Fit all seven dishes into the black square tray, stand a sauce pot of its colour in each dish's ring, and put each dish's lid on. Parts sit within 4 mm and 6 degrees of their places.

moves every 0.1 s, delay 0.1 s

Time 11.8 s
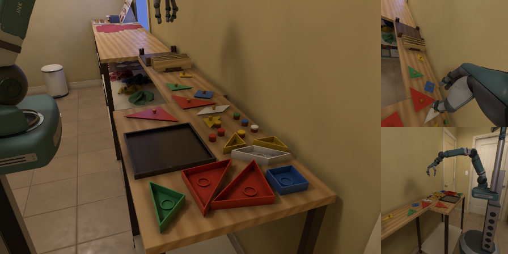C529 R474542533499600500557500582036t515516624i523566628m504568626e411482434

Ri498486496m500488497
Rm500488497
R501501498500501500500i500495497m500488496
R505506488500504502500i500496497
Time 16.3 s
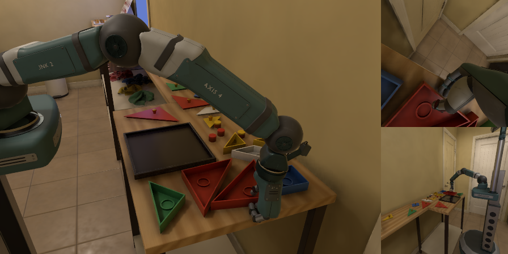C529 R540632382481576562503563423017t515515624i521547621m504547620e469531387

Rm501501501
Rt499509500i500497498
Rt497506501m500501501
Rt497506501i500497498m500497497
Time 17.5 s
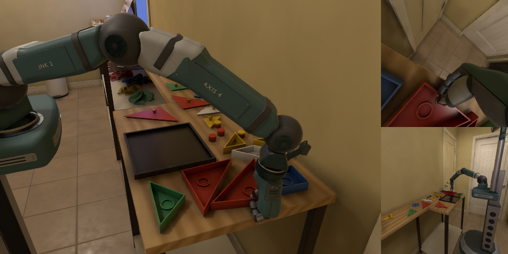C529 R540632382481576562503563423001t513529626i520545618m505545616e469531387

Rt503518495m500499501
hold
R500500500
R500489500
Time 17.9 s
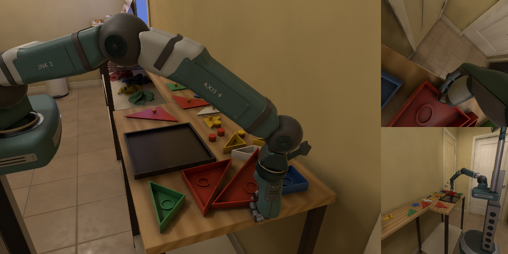C529 R540632382481576562503563423000t514533625i521544618m505546618e469531387

R499475501
R497465503500501500500
R493463506500503501500
R482473517499507502500
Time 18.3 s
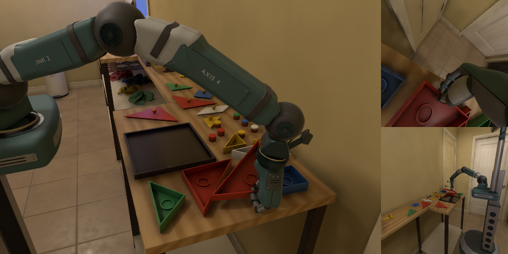C529 R539621383482577562502563422000t514533625i521545618m505547618e465522388

R470485529498510503500
R463493536498512503500
R461498538497513504500
R461500537497512504500
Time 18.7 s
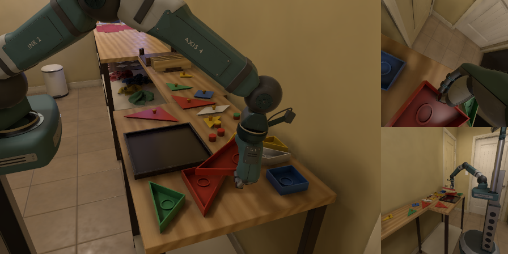C529 R529615394488578562489561421000t514533625i521545618m505547618e459509394

R461499537497511504500
R461499538496511504500
R461499538496510503500
R461499537495509503500
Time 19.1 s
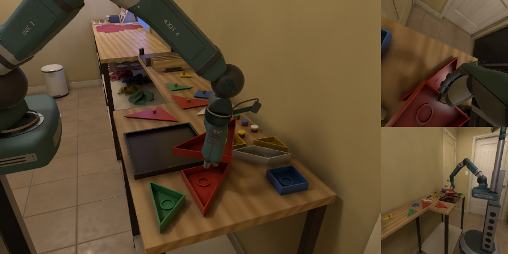C529 R512615411495581559472555422000t514533625i521545618m505547618e451499403

R462499537495508503500
R462500537495507503500
R462500537494506503500
R463499536494506502500
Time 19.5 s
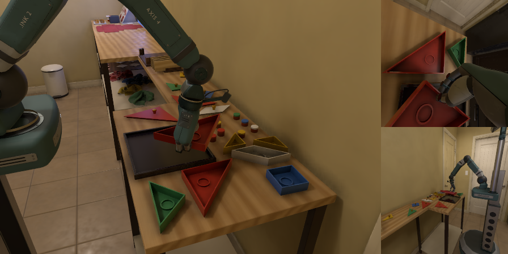C529 R492615430500586552459547422000t514533625i521545618m505547618e440491415

R463499536494505501500
R463499536494503501500
R464500535494502501500
R467505532494502500500
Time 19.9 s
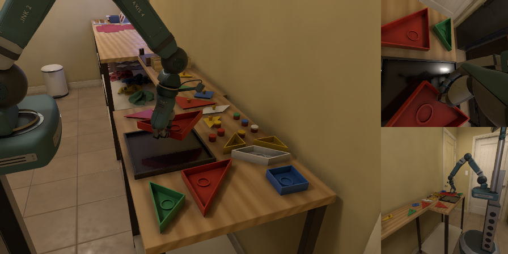C529 R477615445502590544453540421000t514533625i521545618m505547618e434488422

R473511527495501500500
R485518514497500500500
R497520503
R503513497
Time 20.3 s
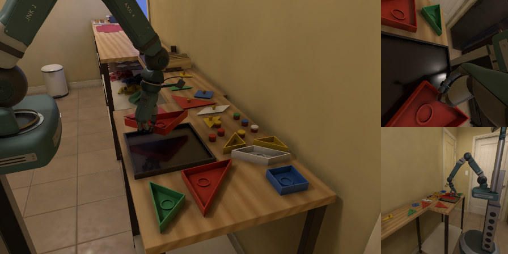C529 R464621457503593537452534419000t514533625i521545618m505547618e432491433

R503504497
hold
hold
hold
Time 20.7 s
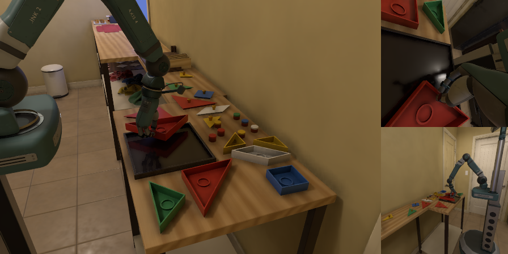C529 R465623457503593537452534419000t514533625i521545618m505547618e433491433

hold
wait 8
R502503495501501500500
R502507492
R501510494501500500500
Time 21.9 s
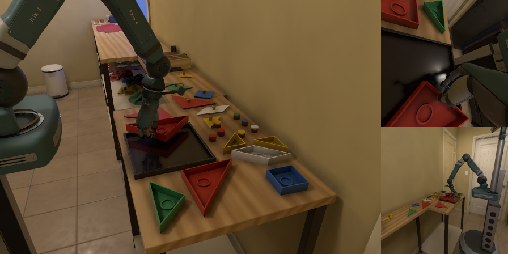C529 R466625455503593538451534420000t514533625i521545618m505547618e434492432

R500510499
R499508503
R499505504501499499500
hold
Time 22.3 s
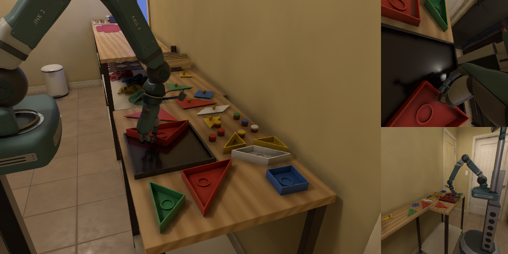C529 R465628456504592538452535420000t514533625i521545618m505547618e436494434

R500500500
hold
hold
Rt503490501i500502502m499502503
Rt506489501
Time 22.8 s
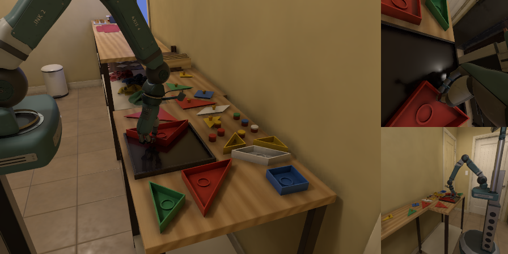C529 R465629456504592538452536419000t514533625i521545618m505547618e436494434

Rt507487501i501503502m499503503
R500500499500500501500t501489500i501503502m500501500
Rt496490499i500501500m500500499
R500501500500500500500t495493499i499500500
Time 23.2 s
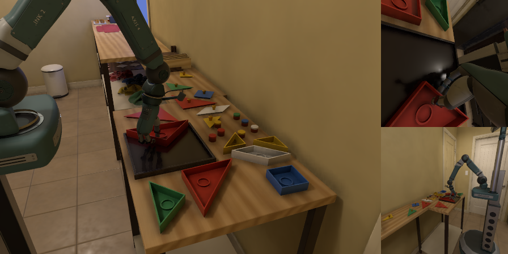C529 R465629456503592538452535419015t519518626i522548621m504549621e436494434

Rt497497500i499499500
R500500500t499500500
hold
hold
R500490499
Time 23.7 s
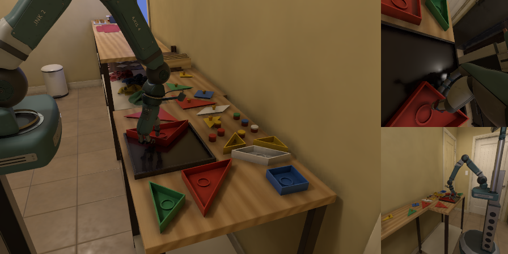C529 R465629456503592538452535419019t515514625i521547621m504549620e436494434

R499479498
R499475493500502500500
R501477486500504500500
R503486470500508500500
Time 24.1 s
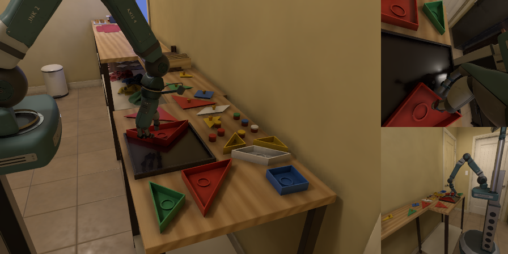C529 R465620453504592538451535420019t515514625i521547621m504549620e430488429

R505495455501513499500
R505500447501515499500
R503501446501517499500
R503500447500518499500
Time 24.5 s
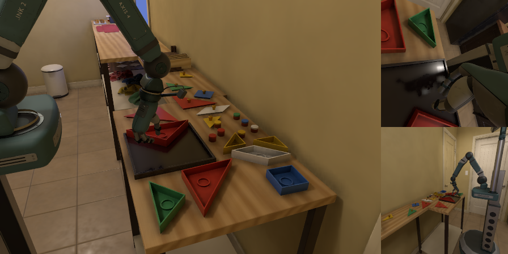C529 R468618436511592539439537430019t515514625i521547621m504549620e430485419

R503500448500518499500
R504501448500519499500
R505501449500519499500
R505500450500518499500
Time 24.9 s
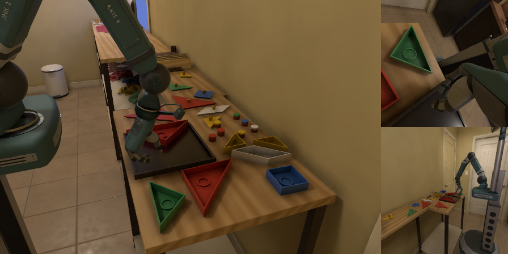C529 R471618408524591534421539452019t515514625i521547621m504549620e431484403

R505500451500518499500
R505500455499516499500
R505502463499513499500
R504507477499509499500
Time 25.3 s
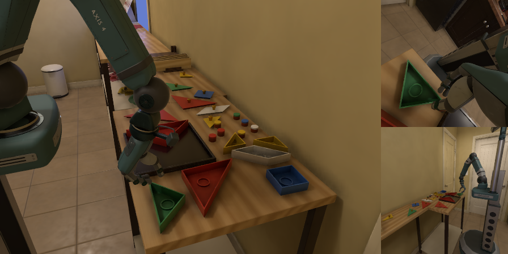C529 R473618385533590527412540473019t515514625i521547621m504549620e432485392

R503512490499505499500
R502509498
hold
hold
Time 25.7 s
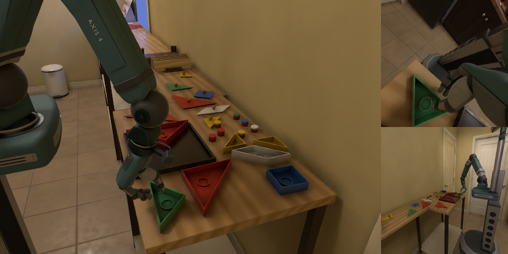C529 R474621380536590525411541479019t515514625i521547621m504549620e434487390

hold
hold
hold
R500500501
hold
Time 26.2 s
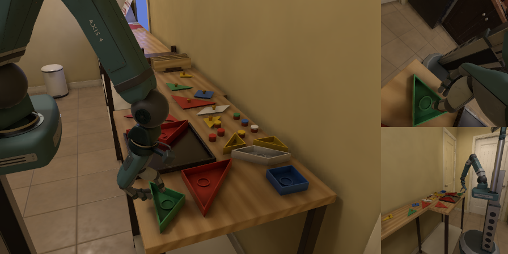C529 R474621380536590524411541479019t515514625i521547621m504549620e434487390

hold
hold
R499511500t500501499
R498521501
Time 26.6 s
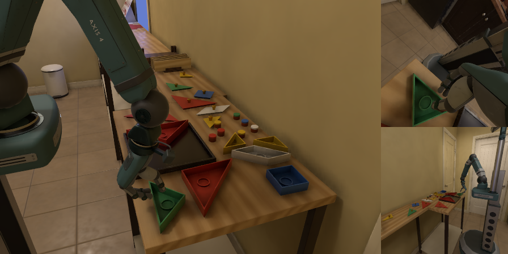C529 R474623381536590524411541479018t515515625i521547621m504549620e436488390

R499524501
R500521500
R500512500500501500500
hold
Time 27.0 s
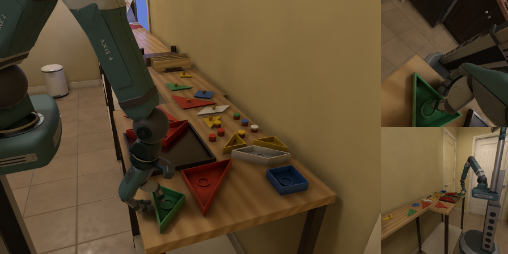C529 R474632381536590524411541479018t515515624i521547621m504549620e442493388

hold
Rt500512500i499496497m501496496
R500500500t499515501
Rt499515500i500497497
Rt500510500
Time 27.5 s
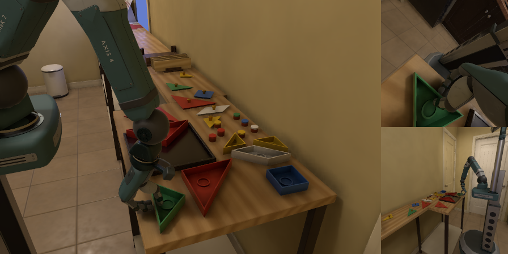C529 R474632381536590524411541479003t515526625i520544619m505545617e442493388

Rt501511499
Rt501513498i500498499
Rt502516496i500497498m499499499
Rt502518495i499496498m500497499
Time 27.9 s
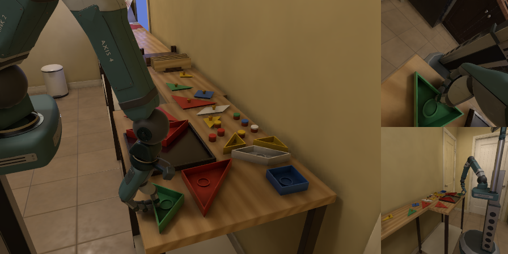C529 R474631381536590524411541479000t515531625i521545618m505546617e442492388

Rt502518494i499494496m500495497
Ri499492496m501493496
hold
hold
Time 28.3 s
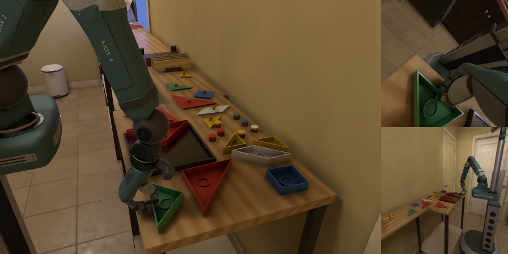C529 R473632381536590524411541479000t515533625i520544618m505546617e442492388

R500488500
R500474500500499500500
R499465501501497499500t500503499i501498498m501500499
R499464503501492498500t500504498i501497497
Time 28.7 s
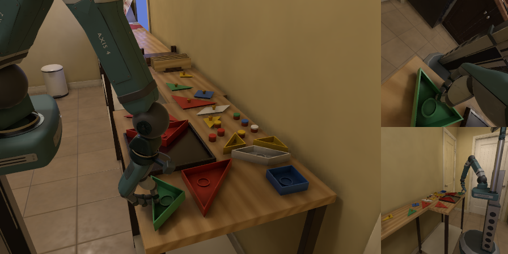C529 R474626381536590524411541479000t515533625i519544619m504544616e438489389

R500475508503482496500t499504498i501495496
R500488513505471494500t499506498i500494496
R500496515505466493500t499509498i499494497m500499499
R500499515505465493500t500511498i497494498m500498499
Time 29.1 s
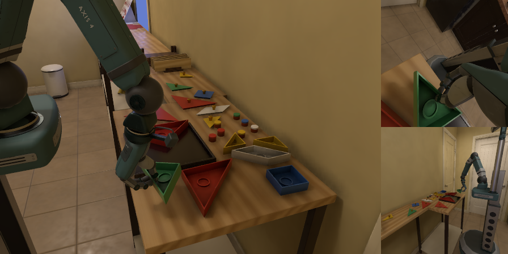C529 R473615385533587538422547459000t515531625i522543617m505545616e428483393

R500500515504465493500
R501500515503464493500
R501500516503464494500
R501500516502465494500
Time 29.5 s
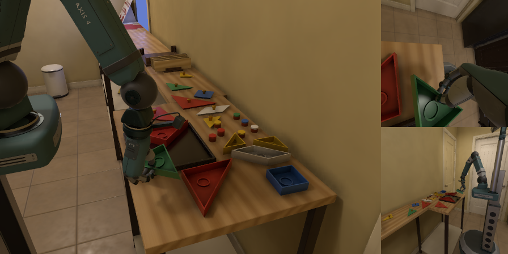C529 R473615393516581557459557429000t514531625i522542618m505546617e425481395

R501500516502465494500
R501500516501464494500t501505499i500502500m500498499
R501500517500464494500t502508498m500497499
R501500517500464494500t503510497i500503499m500495498
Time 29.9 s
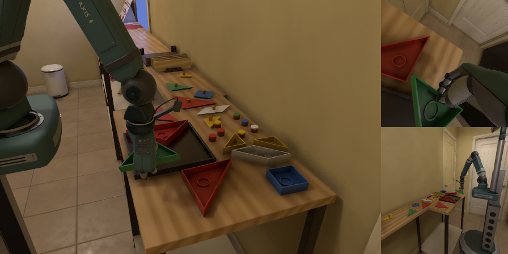C529 R472615402486579559513561422000t514531625i523543618m505546616e425481399

R501499517499465495500t503512497i499501499m500495498
R501499518499465495500t502513497i498498499
R501499519499464495500t500513497i498495499m500495497
R501499519498464495500
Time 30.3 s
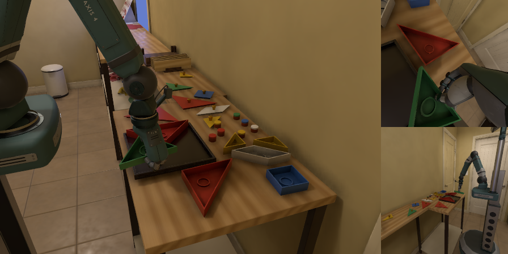C529 R472615409464582545557557441000t517532625i522546618m506545617e425481402

R501499519498465494500
R500499520498465494500
R499499520497465495500t498503499m500501499
R498499521497465495500t498504498i498495497m500501498
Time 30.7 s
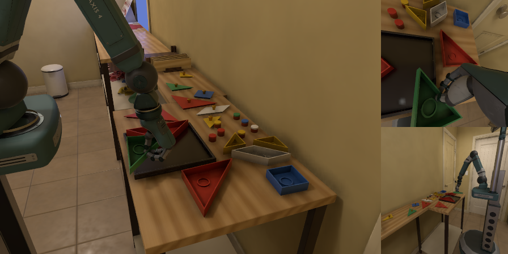C529 R471615416453587518584550478000t516532625i522545619m505544617e424480406

R498500521496465495500t497505498i498493496
R498500520496465494500t497507497i499493496m501500498
R497499520496465494500t499509497i500493496m501498499
R496499521495465494500t501512497i500494496m500497500
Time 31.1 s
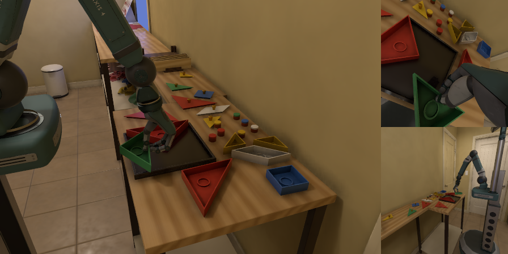C529 R471615422458590492588543518000t513531625i519543618m505546615e423480409

R496500521495465494500
R496500520495465494500
R495500519495467493500t503505500i500502501m500499500
R495501517495471494500t504508499i500503501m500498499
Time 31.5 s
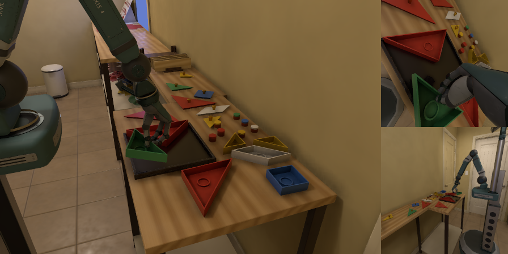C529 R470615430482592464568538563000t513531625i521542617m505545616e420479414

R497505513496479495500t506511498i499503501
R498510508498487497500t504512498m500497499
R498508504499494499500t503511497i499497499m500496498
Rt500510498i499493498
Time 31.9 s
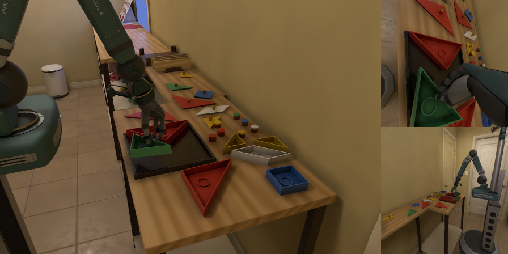C529 R470618434499590457550538578000t518534625i520548619m504545617e422481416

hold
hold
hold
hold
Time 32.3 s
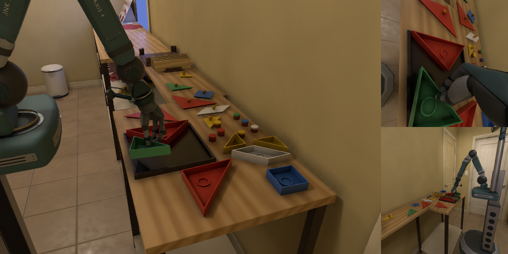C529 R469618435499590457550538578000t517533626i519546620m504543616e422481417

hold
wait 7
R500500500499498500500
R500500500498496501500
R500500501498496501500
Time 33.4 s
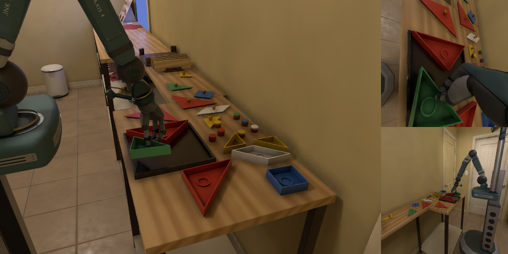C529 R469618435500590456547539579000t517533626i519546620m504543616e422481417

R500501501498496501500
R501501501498496501500
R501500501498495501500
R500500501498495500500
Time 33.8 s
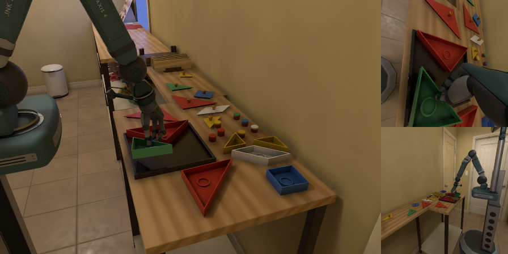C529 R470618435502589454541542581000t517533626i519546620m504543616e422481417

R499501501499496500500
R500501501498496501500
R500500501498496501500
R500500501498496501500
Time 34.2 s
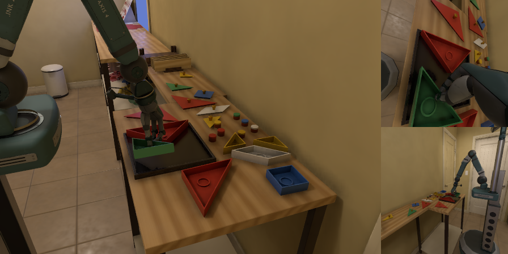C529 R470619436504588452535544583000t517533626i519546620m504543616e423481418

R500500500498495501500
R500500501498495501500
R500500501499496501500
R500501501499496500500
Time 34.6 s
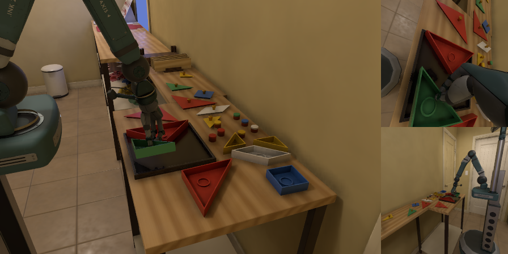C529 R470619436506587450529546584000t517533626i519546620m504543616e423482419

R500503501499496500500
R500507500499497501500
R500512500
R500512498
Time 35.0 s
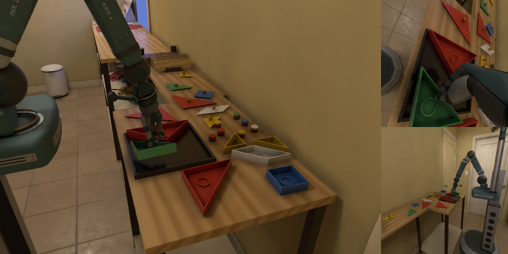C529 R470622436508586449525548584000t517533626i519546620m504543616e426484420

R500510497500501500500
R499507496
R499506496500501500500
R500507497500501500500
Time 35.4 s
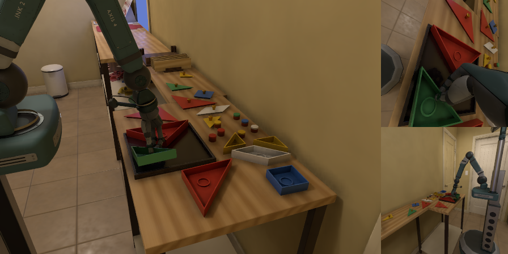C529 R469625435507586449526548584000t517533626i519546620m504543616e429485421

R500507499
R500508499
R500508499
hold
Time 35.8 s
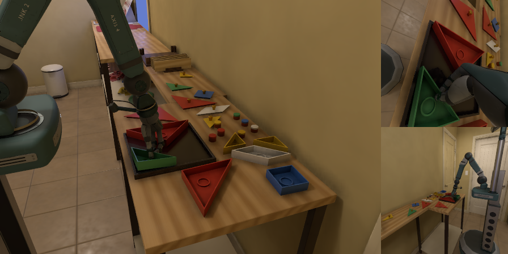C529 R470629434507586449526548584000t516532626i519545620m504543616e433487422

R500501500
hold
hold
Rt498491499i501503502m498505505
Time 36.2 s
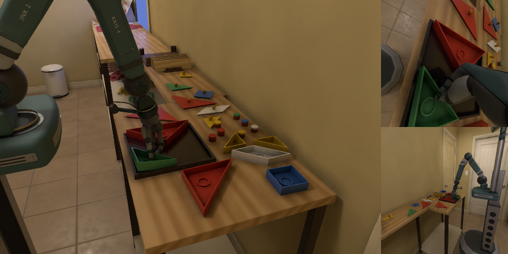C529 R470629435507586449526548584000t516532626i519545620m504543616e433488423

Rt499485499i501505503m498506505
Rt501484500i502506504m498507506
Rt500481499i502503502m500502502
Rt499489499i501499499m501499499
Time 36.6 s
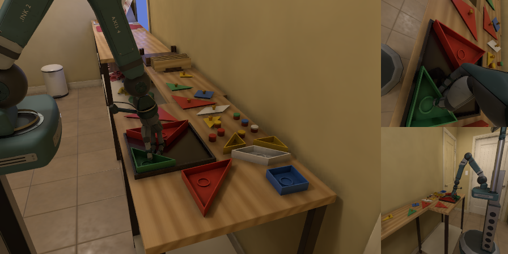C529 R469629435507586449526548584020t516516625i521551623m502550622e433488423

Rt499497499i500497498m502498498
Rt499504499
Rt500505500i500499499
hold
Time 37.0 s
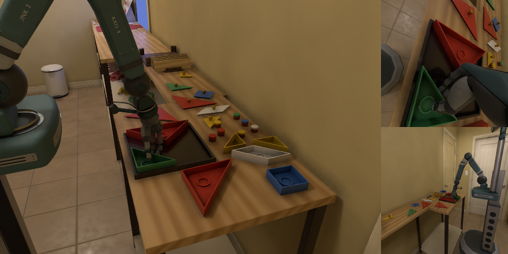C529 R470629434507586449526548584018t515515624i521548621m504548620e433488423

Ri500499500
Rt500501500
hold
R500499500
R500490500
R501480501
R505474501501504500500
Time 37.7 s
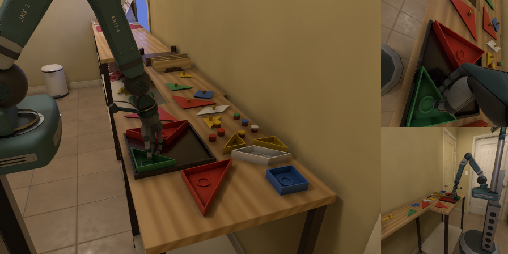C529 R470628435507586449526548584017t515516624i521547622m504548620e431487422

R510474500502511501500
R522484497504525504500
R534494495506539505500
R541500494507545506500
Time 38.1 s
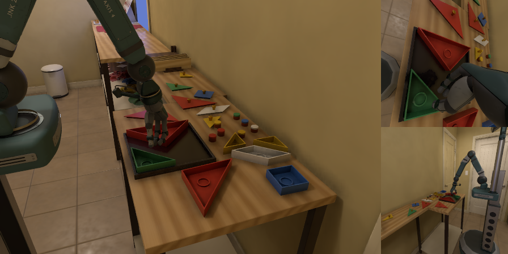C529 R474618435495587452541546579017t515516624i521547621m504548620e426483418

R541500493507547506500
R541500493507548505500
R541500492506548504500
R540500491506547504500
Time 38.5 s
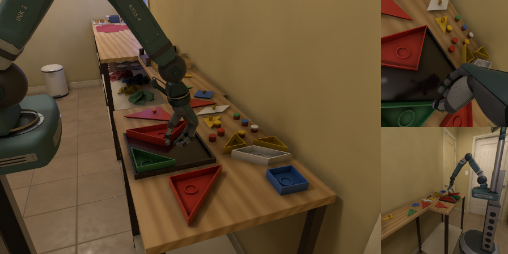C529 R490618434460589478581545538017t515516624i521547621m504548620e437489416

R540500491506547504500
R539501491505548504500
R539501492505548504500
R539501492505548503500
